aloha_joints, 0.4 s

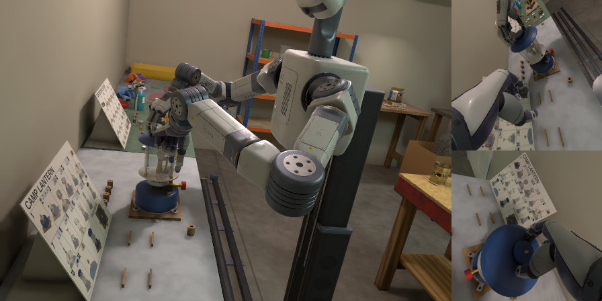R joints 38 54 -38 125 60 -75 13, 479 -183 1113, 1 -2 -100, 77 64 0, 65, tips 16 7 125, 23 87 125, 7 87 125, -10 40 65, -22 40 59. L joints 56 56 -55 120 88 -68 -19, 445 141 1133, 0 0 -100, -26 97 0, 27, tips 15 -18 125, 15 -76 125, 6 -43 74, -10 -40 66, -21 -39 60. Torso joints 862. Base. Camera 513 1137 1538, -19 -92 -33, -98 14 15
[0.975, 0.975, -0.965, 2.094, 1.540, -1.190, -0.336, 0.28, 0.015, -0.018, 0.125, 0.015, -0.076, 0.125, 0.006, -0.043, 0.074, -0.010, -0.040, 0.066, -0.021, -0.039, 0.060, 0.662, 0.937, -0.661, 2.176, 1.047, -1.301, 0.229, 0.67, 0.016, 0.007, 0.125, 0.023, 0.087, 0.125, 0.007, 0.087, 0.125, -0.010, 0.040, 0.065, -0.022, 0.040, 0.059, 0.862, 0.000, 0.000, 0.000]

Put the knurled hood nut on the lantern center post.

[0.975, 0.974, -0.965, 2.094, 1.540, -1.190, -0.336, 0.28, 0.015, -0.019, 0.125, 0.015, -0.076, 0.125, 0.006, -0.043, 0.074, -0.010, -0.040, 0.067, -0.021, -0.039, 0.060, 0.750, 0.930, -0.632, 2.190, 1.121, -1.388, 0.251, 0.68, 0.015, 0.007, 0.125, 0.023, 0.087, 0.125, 0.007, 0.087, 0.125, -0.010, 0.040, 0.066, -0.022, 0.040, 0.058, 0.862, 0.000, 0.000, 0.000]
